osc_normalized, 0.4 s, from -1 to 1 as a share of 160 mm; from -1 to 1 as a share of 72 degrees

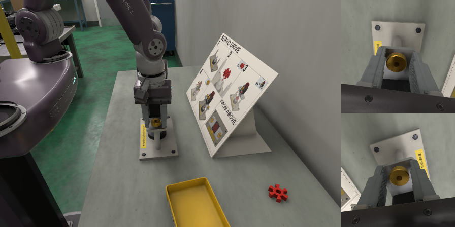R 386 -60 121, -1 -1 -100, -99 15 1, 38. L 393 96 121, -1 0 -100, 99 -15 -1, 38. Base. Camera 378 -579 489, 8 83 -55, 99 -12 -4

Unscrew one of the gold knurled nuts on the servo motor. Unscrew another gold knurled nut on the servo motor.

[-0.014, 0.007, 0.000, 0.002, -0.001, -0.359, 0.99, 0.016, -0.007, 0.000, -0.001, -0.002, -0.361, 0.99, 0.000, 0.000, 0.000]
